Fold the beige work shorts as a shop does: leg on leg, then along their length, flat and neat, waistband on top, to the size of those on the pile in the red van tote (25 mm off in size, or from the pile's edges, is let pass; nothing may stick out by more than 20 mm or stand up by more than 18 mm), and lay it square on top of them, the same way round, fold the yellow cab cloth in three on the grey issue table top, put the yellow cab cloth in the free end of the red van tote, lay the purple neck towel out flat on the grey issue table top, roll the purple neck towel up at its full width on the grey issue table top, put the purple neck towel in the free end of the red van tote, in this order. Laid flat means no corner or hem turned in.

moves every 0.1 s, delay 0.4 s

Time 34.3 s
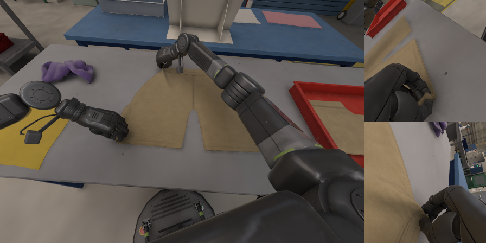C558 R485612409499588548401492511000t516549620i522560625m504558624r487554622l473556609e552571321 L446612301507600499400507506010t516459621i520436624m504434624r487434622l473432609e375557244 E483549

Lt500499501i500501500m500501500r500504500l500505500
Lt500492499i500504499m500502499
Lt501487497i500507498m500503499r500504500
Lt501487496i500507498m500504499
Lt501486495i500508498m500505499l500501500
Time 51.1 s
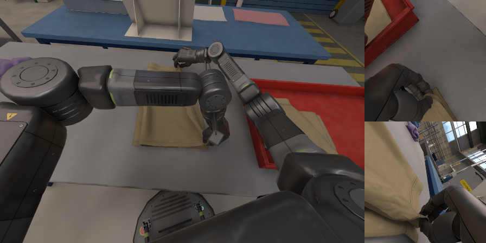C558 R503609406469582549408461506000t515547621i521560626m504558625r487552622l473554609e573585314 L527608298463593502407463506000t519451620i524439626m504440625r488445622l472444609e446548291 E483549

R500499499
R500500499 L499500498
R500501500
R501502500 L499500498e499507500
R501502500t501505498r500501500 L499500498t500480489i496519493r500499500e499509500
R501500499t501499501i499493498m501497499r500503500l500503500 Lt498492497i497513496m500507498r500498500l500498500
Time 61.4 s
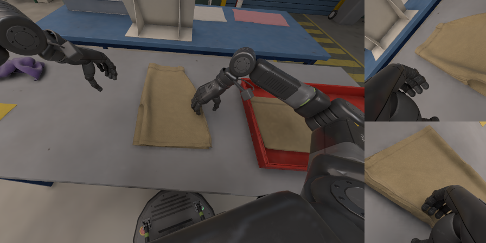C558 R532609335516598506402517487051t515514625i521580625m504580625r487580622l472582609e611573299 L439581340500600499460500408051t515486624i521420625m504420625r488419622l472418609e382543256 E483549

R500499499
hold
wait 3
R500500499
hold
hold
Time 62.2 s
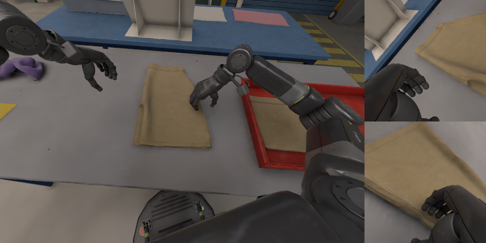C558 R531609338516598507402517488051t515514625i521580625m504580625r487580622l472582609e609573300 L439581340500600499460500408051t515486624i521420625m504420625r488419622l472418609e382543256 E483549

hold
R499494505501501500500
R498489513502502500500
R495484522504503500500
R493482528505503500500
R492482531506503500500
R491486532506503501500
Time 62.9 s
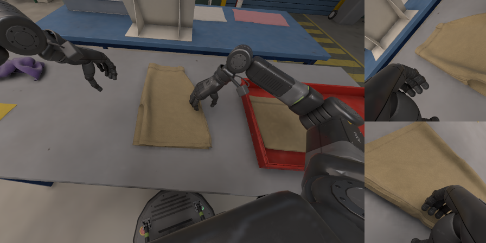C558 R531608340516598508402517489051t515514625i521580625m504580625r487580622l472582609e608573301 L439581340500600499460500408051t515486624i521420625m504420625r488419622l472418609e382543256 E483549

R490490532506503501500
R490493533507503501500
R489495533507502501500
R488496533507502501500
R487496533507502502500e481496512
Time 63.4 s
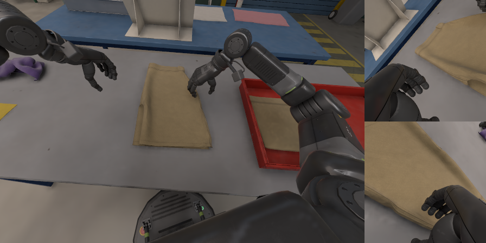C558 R528601354516598515402517496051t515514625i521580625m504580625r487580622l472582609e601572307 L439581340500600499460500408051t515486624i521420625m504420625r488419622l472418609e382543256 E483549

R486496533507502502500
R486496533507502502500
R485497533507502501500
R484497534507503501500
R483497535507503501500
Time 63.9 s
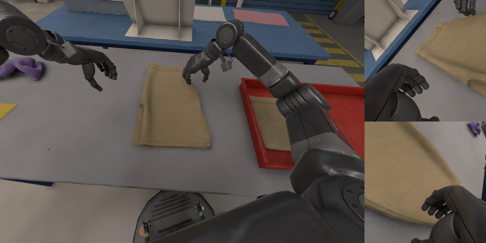C558 R522599371515596524401515501051t515514625i521580625m504580625r487580622l472582609e592570313 L439581340500600499460500408051t515486624i521420625m504420625r488419622l472418609e382543256 E483549

R481497534507502502500
R482498533506502502500
R484498527506502501500
R488499520
R493499511503500500500
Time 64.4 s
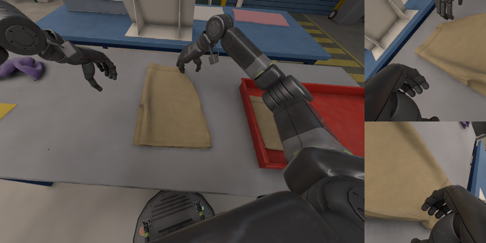C558 R515598388514593533401513507051t515514625i521580625m504580625r487580622l472582609e579569318 L439581340500600499460500408051t515486624i521420625m504420625r488419622l472418609e382543256 E483549

hold
hold
hold
hold
hold
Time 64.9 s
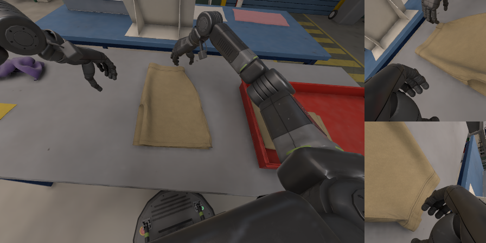C558 R509598399514591539401511509051t515514625i521580625m504580625r487580622l472582609e570567320 L439581339500600499460500408051t515486624i521420625m504420625r488419622l472418609e382542255 E483549

R502498493500503502500t500499500i500501500m500501500r500501500l500501500 L503499499501499500500t500501500i500499500m500499500r500499500l500499500
R505498486499506503500t500498500i500502500m500502500r500502500l500502500 L507499499t500502500i500498500m500498500r500498500l500498500
R508498478497510504500 L513499500500498499500
R509498473496513505500t500498500i500502500m500502500r501502500l500502500 L516499500500498499500t500502500i500498500m500498500r500498500l500498500
R509499471496515506500e529507490 L517501501500497498500
R509499471496515506500t500498500i500502500m500502500r500502500l501502500 L516502500500497498500t500502500i500498500m500498500r500498500l500499500
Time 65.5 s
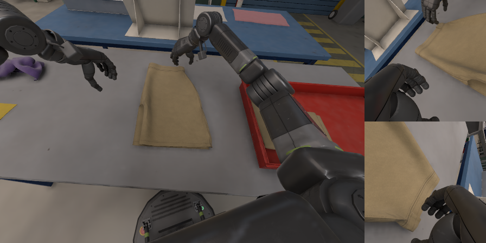C558 R509598398513591539401510511052t515513625i521580625m504580625r487581622l472583609e574569319 L440581339501600500461500408052t515486624i521420625m504420625r488419622l472417609e382542256 E483549

R508499472496515506500 L516502500500497498500r500499500e507498509
R507499473496515506500t500498500i500502500m500502500r500502500 L516502500500497498500t500502500i500498500m500498500r500498500l500499500e507497508
R507499474496515506500 L515503500500497498500r500499500
R507498475496514506500t500498500m500502500r500502500l500501500 L515504500500497498500t500502500m500498500r500498500l501498500
R506499476496514506500i500501500 L514504501i500499500
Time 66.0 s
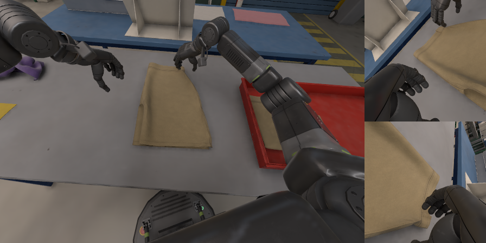C558 R513598385513594531405502533057t515511625i521583625m504583625r488583622l472586609e587572314 L447581340503600500464501407057t515489624i521417625m504417625r488416622l472414609e385542259 E483549

R506499476496515506500t500498500i500502500m500502500r500502500l500502500 L513504501500497498500t500502500i500498500m500498500r500498500l500498500
R505499477496515506500 L512505501500497498500l500499500
R505499478496515506500t500498500i500502500m500502500r500502500l500501500 L512506500500497498500t500502500i500498500m500498500r500498500l500499500
R504499479496514506500 L512506500500497498500r500499500
R504499479495514506500t500498500i500502500r500502500l500501500 L512507500500497498500t500502500i500498500m500498500r500498500l500499500
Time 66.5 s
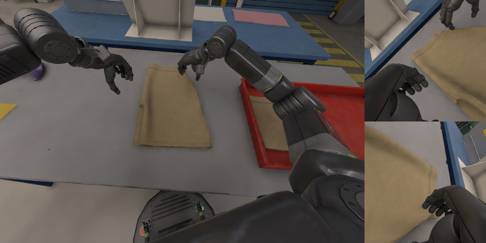C558 R516598373509597522416496555062t515509625i521585625m504585625r488586622l473588609e595575309 L455584341506600500468502405062t515491624i521415625m504415625r487414622l473412609e388543263 E483549

R504499480495515506500r500501500 L511507500500497498500r500499500
R504499481496515506500t500498500i500502500m501502500r500502500l500502499 L510508500t500502500m500498500r500498500l500498499
R502500482496515505500r500501500 L510508500500498498500
R502500483496514505500t500498500m500502500r500502500l500503499 L510509500500497498500t500502500i500498500r500498500l500497499
R502500484496515506500 L509509501500497498500
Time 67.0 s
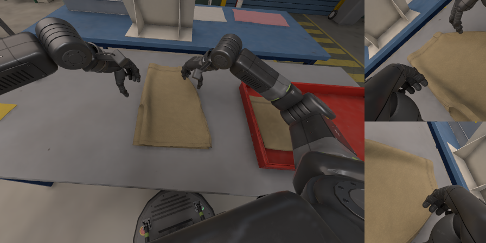C558 R518598363504599514433492574066t515506625i521588625m503587625r488588622l473589609e600577305 L461587342509600500474502404067t515494624i521412625m504412625r487412622l472410609e390544266 E483549

R502500484496515506500t500498500i500502500m500502500r500502500l499504499 L509509501500497498500t500502500i500498500m500498500r500498500l499496499e506502506
R502499485496515506500 L509509501500497498500r500499500
R501500485496514505500t500498500i500502500m500502500r500502500l500502499 L508509500500497498500t500502500i499498500r500499500l500498499
R501500486496514506500 L507510500500497499500m500499500r500499500
R500500487496514506500t500498500i500502500m500502500l500502499 L507511500500497499500t500502500i500498500m500498500r500498500l500497499
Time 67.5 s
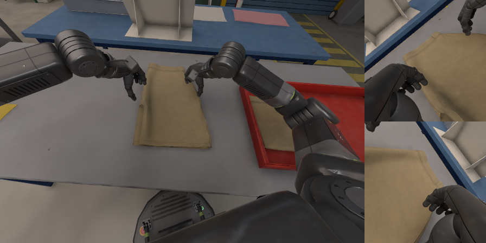C558 R519599355496600507454492589070t515504625i521589625m504590625r487591622l473591608e602579303 L465592342512599500478503402071t515496624i522410625m504411625r487409622l473409608e392547269 E483549

R501500488496514505500m500501500r500501500 L507511500500498498500
R500501488497513505500 L507512501500498498500
R498508488498508503500 L506516501
R497517489 L506521501
R496523491e503508495 L505523500
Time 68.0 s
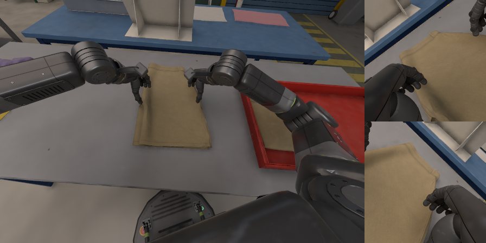C558 R520599348487599503478495597076t515501625i522592625m504592625r487593622l473591609e602581302 L470597343514599500483503402076t515498624i521408625m504408625r487407622l473407608e395549271 E483549

R497523494500500500500e503507494 L504522500
R498519496 L501518500
R499514498 L500513499
R500510499 L499509499
R500508499 L500508499
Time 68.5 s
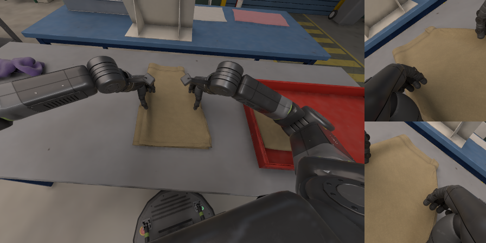C558 R519606344484599501487497599077t515501625i522593625m504593625r487593622l473591608e603585300 L473606344516599500484503401077t515499624i521407625m503407625r487407622l472405607e397555273 E483549

R500505499 L500505499
R500505499 L499504499
L499504499t501500500e500499500
Lm501500501
Rm500501500
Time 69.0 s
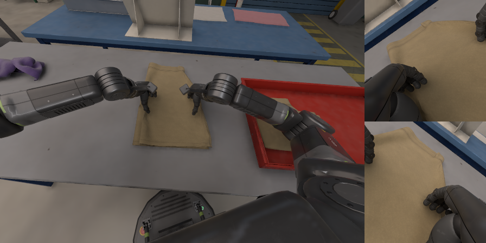C558 R518612344484599502487496599077t515500625i522593625m504592625r487593622l473591608e603587298 L473612344516599501484503401077t514499624i521407625m504407625r487407622l472405607e397558273 E483549

Lt501501500
Rt500501499
hold
Rt500502500i499498500m499499500r500496500l499500500 Lt500496500i500502500m500501500r500505500l500504502
Rt500512501i499493500m499495500r500492500l499496501 Lt500490501i500505501m500502500r500506500l500506502
Rt501520501i499489501m500493501 Lt501485501i500508501m500504500r500506500
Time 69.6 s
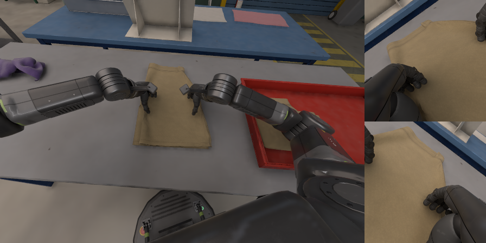C558 R518612344484599501487496599077t515500624i522593625m504592625r487593622l473591608e603587299 L473612345516599501484503401077t515499624i521407625m504407625r487407622l472405607e397557273 E483549

Rt500519500i500491500r500495500l500498500 Ll500503501
Rt500516500i500493500m500493500r500495500l500499499 Lt500482499i500508500m500506500r500503500
Rt499509499i500495499m500493499r500493500l499497498 Lt500483498i500507499m500507500r500504500l500503500
Rt499504500i500498500m500494500r500495500l499500499 Lt500484498i500508499m500508500r500506500l500505500
Rt499497500i500502500m500499501r500501500l499503499 Lt500491499i500507499m500510500r500509500l500509500
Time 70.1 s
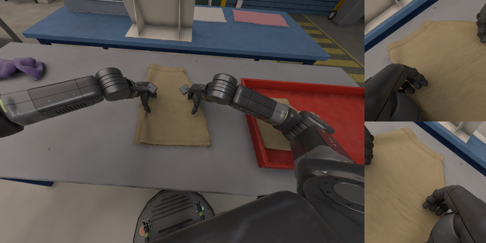C558 R518612344484599502487496599059t516512625i520583626m504588625r487586622l473584611e603587299 L473612345516599500484503401064t516490625i521414626m504410625r487413622l472411609e397557274 E483549

Rt498491500i500506500m500502501r500505500l500505500 Lt499498500m500509500r500509500l500509500
Rt498490500i500507500m499503500r500506500l500506499 Lt499501500m500508500r500509500l500508500
Rt498489500m499504500 Lt499502500i500501500r500507500l500505500
Rt498490500m499504501 Lt499502500m499504500r500505500l500504500
Rt498491500 Lt499503500
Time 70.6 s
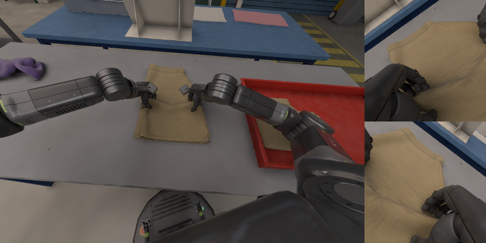C558 R518612344484599502487496599051t517516624i521582625m505583625r487583622l472585610e603587299 L473612345516599501484504401037t516474623i521425625m505419625r488422622l472421610e397558273 E483549

Lt499503501r500503500
Rt499504500i500499500m500500501r500495500l500495500 Lt499504501i500499500m500501500r500501500l500499500
Rt500513500i500495500m500498500r500494500 Lt499508501i500495500m500497500r500495500l500494500
Rt500522499i500491500m500495500l500496500 Lt499512501i500491501m500493501r500489500l501491500
Rt501526497i500489500m500493500 Lt499513501i500491501m500492501r500488500l500488500
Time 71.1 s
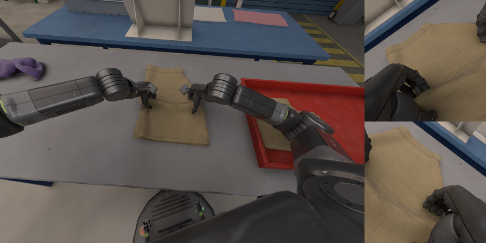C558 R518612344483599502487496599066t516505624i521586625m504586625r487587622l472589609e603587298 L473612345516599501484504401036t516476623i521426625m504424625r488428622l472428610e397558273 E483549

Rt500517498m500493500r500496500l500496500 Lt500512500r500490500
Rt499506499i500495499m500492500r500493500l500493500 Lt500510500m500495500r500493500
Rt499499500i500497499m500492500r500492500l500491500 Lt499509499r500495500
Rt499497501r500493500 Lt499507500i500500499
Rt499496501i500500501m500497500r500497500l500498500 Lt499499500i500499499m500499500r500504500l500503500
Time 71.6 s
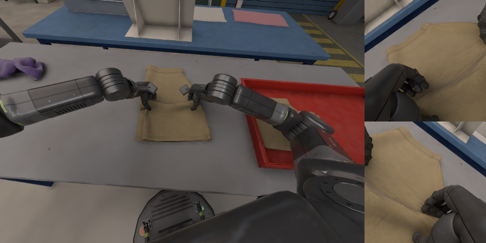C558 R518612344484599502487496599034t517529622i521575625m504582625r488580622l472582609e603587298 L473612345516599501484503401055t516487624i521416626m504417625r488417622l472414610e397557273 E483549

Rt499491502i500504501m499501501r500503500l500504500 Lt500487500i500503500m500503500r500507500l500504500
Rt499486502i500508501m499505501r500509500l501507500 Lt501475498i499509500m500506500
Rt499485501i500508500m499505501r500510500l501507500 Lt502466494i499515499m500509499
Rt498485501m500505501r500508500l500506500 Lt501476495i500513498m500509499r500506500l500505499
Rt498487500m500505501l500504500 Lt500492498m500509500r500509500l500509499
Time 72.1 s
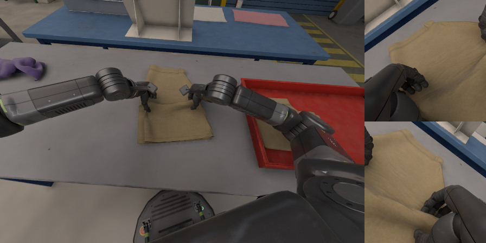C558 R518612344484599503487495599033t516527623i521574625m505577624r488573621l472575609e603587298 L473612345516599501484503401060t516491624i521416625m504415625r488416622l472417610e397557273 E483549

Rt498489500r500501500 Lt499503502i500503500m499508501r500510500l500510500
Rt498491500l500501500 Lt499507503i500500501m499505501r500508500
Rt498498500m500502501r500497500l500498500 Lt499506502i500499501l500504500
Rt499510500i500496500m500499500r500493500l500494500 L499503498499499500500t499508502i500496501m500499501r499500500l500499500
Rt500522497i500491499m500495499 Lt499514502i500492501m500495501r500494500l500493500
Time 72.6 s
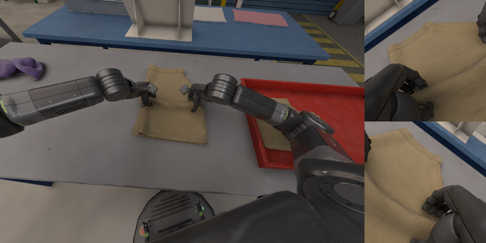C558 R518612344483599502487496599055t516511624i521582625m504581625r488583621l473584609e603587298 L473612345516599501484504401019t517463621i521432624m505426624r488426622l472426609e397558273 E483549

Rt501532494i500486498m500492499 Lt499517502i500490501m500492501r500491500l501490500
Rt501527494i500488498m500492499r500496500l500497500 Lt499516501i500493500m500492500r500491500l501491500
Rt500510498i500493499m499493500r500494500l500494500 Lt499513500m500493500r500493500l500495500
Rt499498501i500497500m499493500r500493500l500492500 Lt499511500r500495500
Rt499493503i500500501m499495501r500493500l500493500 L499504498m499497501
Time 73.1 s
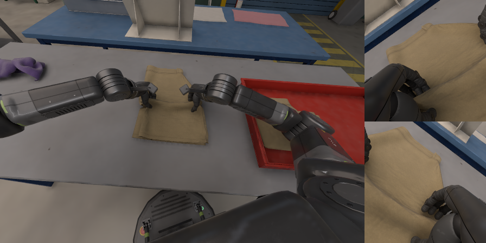C558 R518612344484599502487496599033t516528622i521573624m505579624r488577621l473579609e603587299 L473612345516599502485504401037t516477624i521424626m504425625r488425622l472423609e397558273 E483549

Rt499493503m500497501 Lt499501501i500502500m499501501r500502500l500502500
Rt499492502i500503501m500500501r500500501l500501500 Lt500493500m500501500r500507500l500505500
Rt499487502i500507501m500504501r500506500l500507500 Lt500483498i500507499m500503499
Rt499484502i500510501m500506501r500510500l500510500 Lt501473495i500511498m500506499
Rt499486501m500506501r500510500l500508500 Lt501475495i500512498m500507499r500503500l500502500
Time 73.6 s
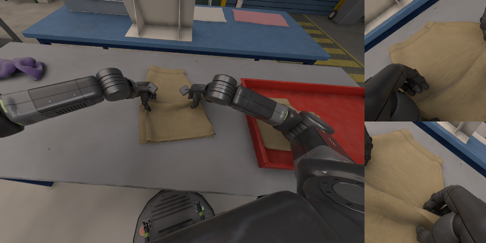C558 R518612344484599503487495599021t516533622i521567624m504571624r488568621l472569609e603587298 L473612345516599501485503401054t516488624i521421625m504419625r488418621l472418609e397558273 E483549

Rt499488501i500505500m499506501r500508500 Lt500489498i500506499m500506500r500505500l500504500
Rt499489501 Lt500501501i500502500m500505500r500507500l500507500
Rt498491501m499504502r499503500 Lt499506502i500500501m500504501r499507500l500507500
R500504498t498498501i500498500m500500501r500498500l500498500 Lt499506502
Rt499506500i500497500r500492500l500495500 Lt499507502i500498501m500500501r500501500l500499500
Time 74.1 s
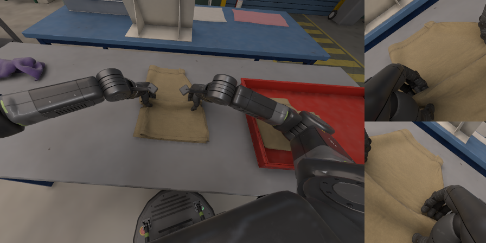C558 R518612344484599502487496599042t516519624i521577626m504576624r488578621l472580609e603587298 L473612345516599501484504401018t516462620i521433624m504425624r488426621l472424609e397558273 E483549

Rt500516498i500493499m500497500 Lt499511502i500494501m499498501r500495500l500494500
Rt500523495i500490498m500495499 Lt499513502i500492501m499496501r500493500l500492500
Rt500519496m500495499r500497500l500497500 Lt500513502r500493500l500494500
Rt500507499i500496500m500496500r500496500l500496500 Lt500511501i500496500m500496501r500494500
Rt499498502i500500501m500497501r500495500l500495500 Lt499510501
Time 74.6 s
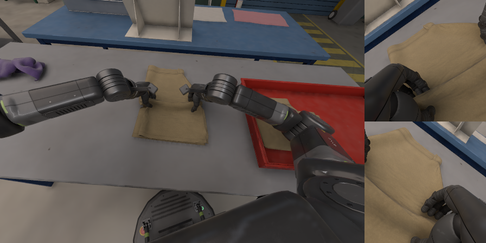C558 R518612344484599502487496599040t516520624i521574625m504577625r488574621l472576609e603587299 L473612345516599502484504401026t515470623i521431625m504428625r488430621l472428610e397558273 E483549

Rt499495502m500497501r500495500l500496500 Lt499508500
Rt499495501l500497500 Lt499502500i500502500m500501500r500501501l500501500
Rt499494501i500502500m499499501r500499500l501500500 Lt499493499i500503500r500507500l500505500
Rt499491502i500504501m499501501r500504500l500504500 Lt500484498i500507499m500503500r500507500
Rt499489502i500505501m499502501r500506500l500507500 Lt501475495i500511498m500505499
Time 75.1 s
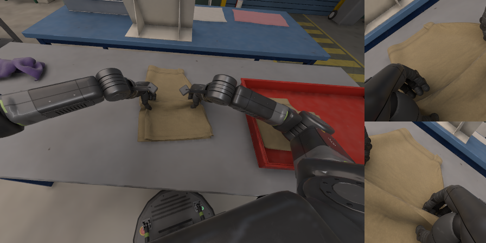C558 R518612344484599503487495599021t516534623i521567625m505572624r488568621l472570609e603587298 L473612345516599501485504401043t516482624i521424625m504424625r488423621l472422610e397558273 E483549

Rt499489501r500506500 Lm500506499r500503500l500502500
Rt499490501m500502501r500505500 Lt500492498i500505499r500505500l500504500
Rt499491501r500502500 Lt499502501i500501500r500505500l500505500
Rt499492501 Lt499505502i500499501m499503501r500505500l501505500
Rt499497501i500499500m500500501r500498500l500498500 Lt499505502
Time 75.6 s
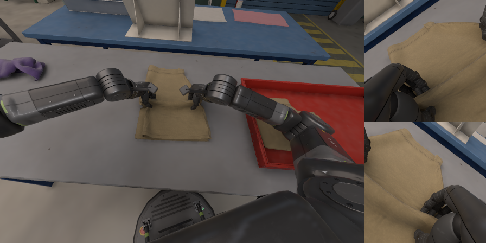C558 R518612344483599502487495599032t516526624i521572626m504572624r488573621l472575610e603587298 L473612345516599501484504401015t516462621i521435624m505428624r488429621l472427610e397558273 E483549

Rt499504499i500497499r500493500l500493500 Lt499506502i500497501m500501501r500501500l500499500
Rt500510498i500494499m500499500 Lt499509502i500496501m500499501r500497500l500495500
Rt500515497i500492499m499498500r500495500 Lt500511502i500495501m500497501r500495500l500493500
Ri500495499 Lt500510501i500496500r500495500
Rt499506499m499498500r500497500l500498500 Lt500509501r500495500
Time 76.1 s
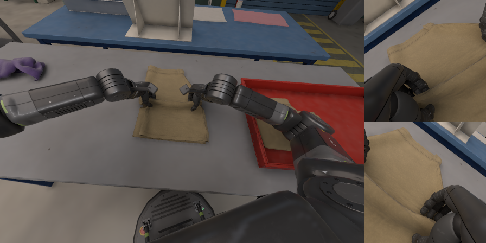C558 R518612344483599502487496599035t516521624i521571625m505572625r488572621l472573610e603587298 L473612345516599502484504401019t515466623i521434625m504431625r488434622l473433610e397558273 E483549

Rt499500501i500499500m500498501r500496500l500497500 Lt499508501m499498501
Rt499497502i500500501 Lt499507501
Rt499496501i500501501 Lt499502500i500502500m500501500r500501500l500502500
Rt499495501r499500500l500501500 Lt500493499i500503500r500506500l500506500
Rt499494501i500503500r500503500l500504500 Lt500484497i500507499m500503499
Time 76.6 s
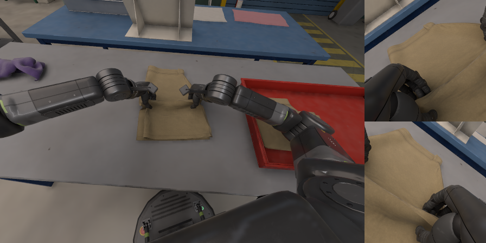C558 R518612344484599502487495599018t516534622i521565624m504570624r488566621l472567610e603587298 L473612345516599501485504401032t516476624i521429625m504430625r488428621l473426610e397558273 E483549

Rt499493501i500504500r500504500l500505500 Lt501477494i500510498m500505499r500505500
Rt499496501i500501500m499499501r500502500l500502500 Lt502477492i500511497m500507498r500504500l500502500
Rt500501500i500499500m499501500r500497500l500496500 Lt501484494i500509497m500507499r500504500l500503500
Rt500508499i500495499m500499500 Lt500493498i500505499r500504500l500503500
Rt501514496i500492498m500497499 Lt500498500i500502500m500503500r500504500l500503500
Rt501518494i500490497m500495499 Lt499500500l500503500
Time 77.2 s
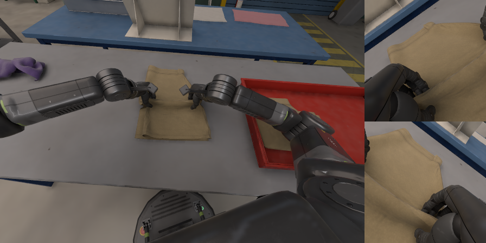C558 R518612344484599503487495599025t516529624i521568625m505569625r488568621l472570610e603587298 L473612345516599501484504401012t516461621i521437624m504432624r488433621l473432610e397558273 E483549

Rt502522491i500488497m500493499r500498500 Lt499500500r500503500
Rt502520491i500488496m500493499l501499500 Lt499497499i499503499m500503500
Rt502520490i499486495m500493498r500498500l501498500 Lt501488496i499507498m500505499
Rt502521490i499485495m500493498r500497500l500497500 Lt502480491i499512496m500507498
Ri499484494 Lt502477489i500514495m500508497r500503500l500501500
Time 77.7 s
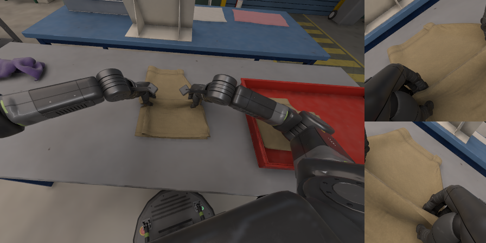C558 R518612344484599502487496599008t517541621i521562624m505567623r488564621l472566610e603587298 L473612345516599502484504401009t517460621i521438624m505436624r488437621l472437610e397558273 E483549

Rt502521489i499483494m500493498r500497500 Lt502477489i500515495m500509497
Rt502522489i499482494r500497500l500498500 Ll500501500
Rm500493498r500497500 Lt502477488i499516494m500509497r500503500l500502500
Rm500493498r500497500 Lt502477488m500510497r500504500
Rt502523488i500481493m500492498r500497500l500499500 Li499517494
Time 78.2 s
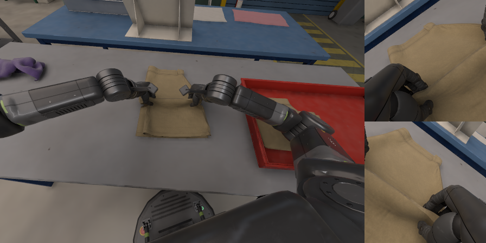C558 R518612344484599502487495599004t517544620i520562624m505563623r488562621l472562610e603587298 L473612345516599502484504401004t517457621i521439624m504438624r488439622l472438610e397558273 E483549

Rr500497500 Lt502476488l500501500
Rl500499500 Ll500501500
Rt502524487m500492497r500497500 Lt502475487i499518493m500510496r500503499l500502500
Lm500511496
Ri498481493r500494498
Rl500499500 Lr500503500
R500502498t502525487 L498502498
R501498498 L498498498
R501491498m500492497 L498492498t502474487
R501484498i500480492r501496499 L498484498l500501500
R500476499 L499476498i498519493r500502499
